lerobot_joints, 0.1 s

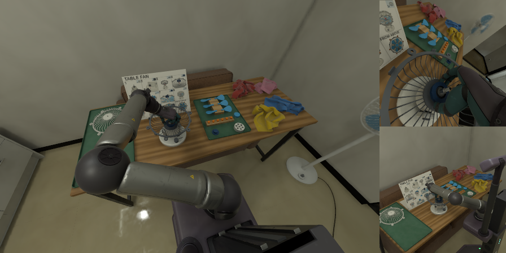R joints -70 57 -74 91 18 74 93, 501 97 141, 1 1 -100, -7 -100 -1, 48, tips 13 14 124, 24 77 126, 6 77 125, -10 43 56, -22 42 50. Torso joints 628. Base. Camera 12 134 707, 59 -19 -79, -30 -95 0
{"j1.pos": -70.2, "j2.pos": 56.9, "j3.pos": -73.8, "j4.pos": 91.0, "j5.pos": 18.3, "j6.pos": 73.7, "j7.pos": 92.7, "grip.pos": 50, "thumb_x.pos": 13.4, "thumb_y.pos": 14.1, "thumb_z.pos": 124.2, "index_x.pos": 23.6, "index_y.pos": 77.3, "index_z.pos": 125.6, "middle_x.pos": 5.9, "middle_y.pos": 77.2, "middle_z.pos": 125.1, "ring_x.pos": -9.9, "ring_y.pos": 43.2, "ring_z.pos": 55.7, "little_x.pos": -21.8, "little_y.pos": 41.7, "little_z.pos": 50.5, "t1.pos": 628.4, "forward.pos": 0.0, "left.pos": 0.0, "turn_left.pos": 0.0}

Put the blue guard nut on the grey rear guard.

{"j1.pos": -60.9, "j2.pos": 62.5, "j3.pos": -73.5, "j4.pos": 79.4, "j5.pos": 24.9, "j6.pos": 94.2, "j7.pos": 111.6, "grip.pos": 35, "thumb_x.pos": 18.9, "thumb_y.pos": 35.9, "thumb_z.pos": 120.3, "index_x.pos": 22.9, "index_y.pos": 68.9, "index_z.pos": 124.6, "middle_x.pos": 6.2, "middle_y.pos": 68.1, "middle_z.pos": 123.1, "ring_x.pos": -10.0, "ring_y.pos": 43.4, "ring_z.pos": 55.6, "little_x.pos": -21.2, "little_y.pos": 40.9, "little_z.pos": 50.9, "t1.pos": 628.4, "forward.pos": 0.0, "left.pos": -0.2, "turn_left.pos": 0.0}
